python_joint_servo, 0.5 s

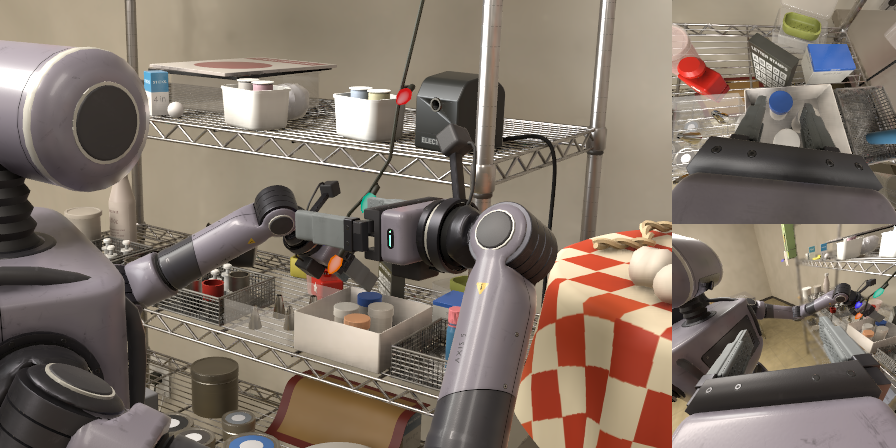R joints 62 32 -18 99 -46 83 -32, 377 -119 343, -29 96 -8, 96 29 -3, 94. L joints 56 35 -33 89 -155 80 35, 651 332 111, 75 15 -64, 19 -98 -1, 49. Torso joints 385. Camera -75 -937 581, 46 85 -25, 88 -47 2
right.servo_j([1.080, 0.566, -0.315, 1.724, -0.809, 1.443, -0.564])
right.gripper.move(0.094)
left.servo_j([0.973, 0.608, -0.572, 1.547, -2.699, 1.402, 0.603])
left.gripper.move(0.049)
torso.move(0.385)

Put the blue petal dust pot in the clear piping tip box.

right.servo_j([1.083, 0.565, -0.315, 1.722, -0.809, 1.443, -0.563])
left.servo_j([1.004, 0.599, -0.594, 1.511, -2.691, 1.406, 0.608])
torso.move(0.384)
